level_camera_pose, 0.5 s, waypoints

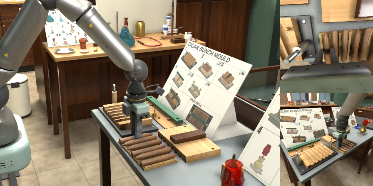R -12 577 1140, -1 100 0, 44 0 -90, 23. Camera 612, 0 35 94, 100 0 0
R497644535499600500544500410023

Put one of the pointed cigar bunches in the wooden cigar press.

R497646535500600500544500410023
